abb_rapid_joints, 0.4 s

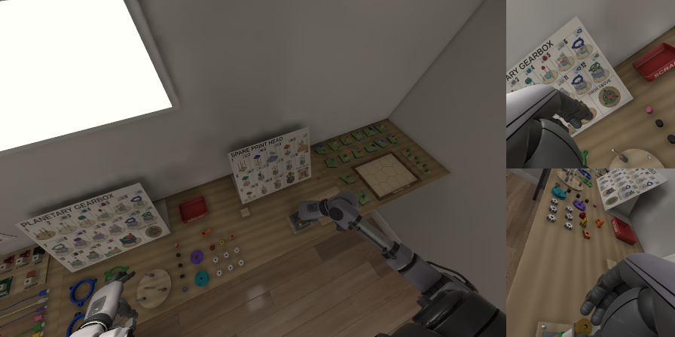R joints -23 39 115 63 -62 -52, 319 -334 109, 0 -1 -100, 51 86 -1, 18, tips 14 30 124, 22 65 125, 5 62 125, -12 43 55, -28 41 51. L joints -19 19 133 11 -76 13, 369 319 220, 0 0 -100, -100 0 0, 96, tips 15 12 123, 26 -105 124, 5 -106 125, -16 -106 122, -40 -102 103. Torso joints 711. Base. Head -28 58. Camera 221 -32 910, 47 -25 -85, -47 -88 0
T_ROB_R: MoveAbsJ [-22.7,38.7,114.6,63.0,-61.9,-51.9], vmax, fine, tool0;
T_ROB_R: g_MoveTo 18.1;
T_ROB_R: Set_thumb [14.2,30.5,123.5];
T_ROB_R: Set_index [22.1,65.0,125.1];
T_ROB_R: Set_middle [5.0,62.2,124.7];
T_ROB_R: Set_ring [-11.8,42.9,55.4];
T_ROB_R: Set_little [-27.8,40.5,50.7];
T_ROB_L: MoveAbsJ [-19.0,19.2,133.3,10.9,-76.1,13.4], vmax, fine, tool0;
T_ROB_L: g_MoveTo 96.0;
T_ROB_L: Set_thumb [15.0,12.0,123.1];
T_ROB_L: Set_index [25.9,-105.4,124.4];
T_ROB_L: Set_middle [5.0,-106.2,125.3];
T_ROB_L: Set_ring [-16.1,-106.3,121.7];
T_ROB_L: Set_little [-39.7,-102.0,103.2];
Set_torso [711.3];
Set_base [0.0,0.0,0.0];
Set_head [-28.0,58.0];

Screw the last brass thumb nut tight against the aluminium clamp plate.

T_ROB_R: MoveAbsJ [-7.0,32.5,103.2,69.6,-95.5,-89.5], vmax, fine, tool0;
T_ROB_R: g_MoveTo 21.0;
T_ROB_R: Set_thumb [15.0,28.7,124.5];
T_ROB_R: Set_index [21.8,65.2,125.2];
T_ROB_R: Set_middle [5.0,65.0,125.7];
T_ROB_R: Set_ring [-11.7,39.7,62.8];
T_ROB_R: Set_little [-27.7,38.9,56.0];
T_ROB_L: MoveAbsJ [-19.1,19.1,133.4,10.8,-76.1,13.4], vmax, fine, tool0;
Set_base [0.1,0.0,0.0];
